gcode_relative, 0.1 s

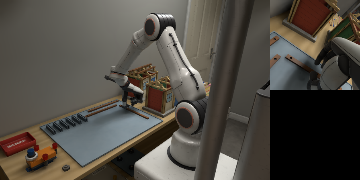R 609 -242 33, 0 0 -100, 0 -100 0, 10, tips 25 44 155, 25 90 157, 9 61 105, -14 57 93, -30 56 85. Base. Camera -208 623 616, 63 -69 -36, -73 -68 4

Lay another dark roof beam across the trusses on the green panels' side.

G91 G1 X-0.3 Y0.7 Z-1.9 A0.0 B0.0 C0.0 S10.2
